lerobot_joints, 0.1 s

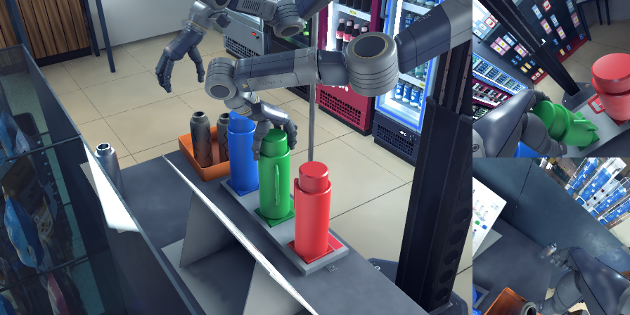R joints 58 53 -60 90 42 -77 11, 566 -326 303, 0 0 -100, 100 2 0, 79, tips 15 0 124, 21 94 125, 4 93 125, -12 94 122, -28 94 107. L joints -15 72 -77 25 95 -107 -138, 464 -41 215, 0 -1 -100, 100 1 0, 78, tips 15 0 125, 21 -93 125, 4 -93 125, -13 -93 122, -28 -90 109. Torso joints 798. Base. Camera 955 801 844, -35 -75 -55, -89 46 -6
{"right_j1.pos": 57.7, "right_j2.pos": 52.9, "right_j3.pos": -59.8, "right_j4.pos": 90.1, "right_j5.pos": 41.6, "right_j6.pos": -77.1, "right_j7.pos": 10.8, "right_grip.pos": 82, "right_thumb_x.pos": 14.6, "right_thumb_y.pos": -0.1, "right_thumb_z.pos": 124.2, "right_index_x.pos": 21.5, "right_index_y.pos": 93.8, "right_index_z.pos": 125.4, "right_middle_x.pos": 4.2, "right_middle_y.pos": 93.2, "right_middle_z.pos": 125.0, "right_ring_x.pos": -12.2, "right_ring_y.pos": 93.9, "right_ring_z.pos": 121.9, "right_little_x.pos": -27.8, "right_little_y.pos": 93.9, "right_little_z.pos": 107.5, "left_j1.pos": -15.4, "left_j2.pos": 72.2, "left_j3.pos": -76.8, "left_j4.pos": 24.6, "left_j5.pos": 95.2, "left_j6.pos": -107.3, "left_j7.pos": -138.2, "left_grip.pos": 81, "left_thumb_x.pos": 15.0, "left_thumb_y.pos": -0.2, "left_thumb_z.pos": 124.7, "left_index_x.pos": 20.7, "left_index_y.pos": -92.8, "left_index_z.pos": 125.4, "left_middle_x.pos": 4.2, "left_middle_y.pos": -92.7, "left_middle_z.pos": 125.2, "left_ring_x.pos": -12.6, "left_ring_y.pos": -92.9, "left_ring_z.pos": 121.6, "left_little_x.pos": -27.5, "left_little_y.pos": -90.4, "left_little_z.pos": 108.8, "t1.pos": 798.1, "forward.pos": 0.0, "left.pos": 0.0, "turn_left.pos": 0.0}

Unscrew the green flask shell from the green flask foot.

{"right_j1.pos": 57.7, "right_j2.pos": 52.9, "right_j3.pos": -59.8, "right_j4.pos": 90.0, "right_j5.pos": 41.6, "right_j6.pos": -77.1, "right_j7.pos": 10.8, "right_grip.pos": 82, "right_thumb_x.pos": 14.6, "right_thumb_y.pos": -0.4, "right_thumb_z.pos": 124.3, "right_index_x.pos": 21.5, "right_index_y.pos": 93.7, "right_index_z.pos": 125.4, "right_middle_x.pos": 4.2, "right_middle_y.pos": 93.0, "right_middle_z.pos": 124.9, "right_ring_x.pos": -12.2, "right_ring_y.pos": 94.0, "right_ring_z.pos": 121.8, "right_little_x.pos": -27.9, "right_little_y.pos": 94.6, "right_little_z.pos": 107.5, "left_j1.pos": -15.9, "left_j2.pos": 72.2, "left_j3.pos": -76.9, "left_j4.pos": 24.0, "left_j5.pos": 95.0, "left_j6.pos": -107.4, "left_j7.pos": -138.8, "left_grip.pos": 73, "left_thumb_x.pos": 15.0, "left_thumb_y.pos": -4.2, "left_thumb_z.pos": 124.7, "left_index_x.pos": 20.7, "left_index_y.pos": -87.8, "left_index_z.pos": 125.4, "left_middle_x.pos": 4.3, "left_middle_y.pos": -87.7, "left_middle_z.pos": 125.2, "left_ring_x.pos": -12.6, "left_ring_y.pos": -87.9, "left_ring_z.pos": 121.6, "left_little_x.pos": -27.6, "left_little_y.pos": -85.9, "left_little_z.pos": 109.3, "t1.pos": 797.8, "forward.pos": 0.0, "left.pos": 0.0, "turn_left.pos": 0.0}
